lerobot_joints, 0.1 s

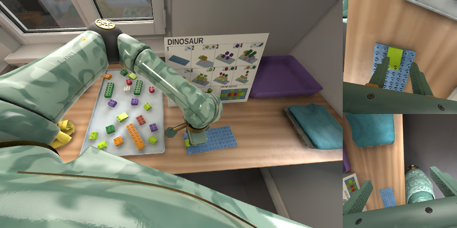R joints 165 77 -126 96 -136 149 -166, 417 -488 356, 0 0 -100, -85 -53 0, 110. L joints 99 10 -106 119 106 -92 76, 336 -7 62, 0 -1 -100, 89 46 -1, 39. Torso joints 231. Base. Camera 176 20 507, 46 15 -87, 31 -95 0
{"right_j1.pos": 164.6, "right_j2.pos": 76.9, "right_j3.pos": -125.9, "right_j4.pos": 95.8, "right_j5.pos": -136.4, "right_j6.pos": 149.5, "right_j7.pos": -165.9, "right_grip.pos": 100, "left_j1.pos": 98.8, "left_j2.pos": 9.7, "left_j3.pos": -106.2, "left_j4.pos": 118.8, "left_j5.pos": 105.6, "left_j6.pos": -91.6, "left_j7.pos": 75.9, "left_grip.pos": 36, "t1.pos": 231.3, "forward.pos": 0.0, "left.pos": 0.0, "turn_left.pos": 0.0}

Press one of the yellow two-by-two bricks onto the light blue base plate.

{"right_j1.pos": 164.5, "right_j2.pos": 76.9, "right_j3.pos": -125.9, "right_j4.pos": 95.8, "right_j5.pos": -136.4, "right_j6.pos": 149.5, "right_j7.pos": -165.8, "right_grip.pos": 100, "left_j1.pos": 100.7, "left_j2.pos": 18.7, "left_j3.pos": -105.8, "left_j4.pos": 123.0, "left_j5.pos": 106.6, "left_j6.pos": -91.8, "left_j7.pos": 69.7, "left_grip.pos": 36, "t1.pos": 231.4, "forward.pos": 0.1, "left.pos": 0.1, "turn_left.pos": 0.0}
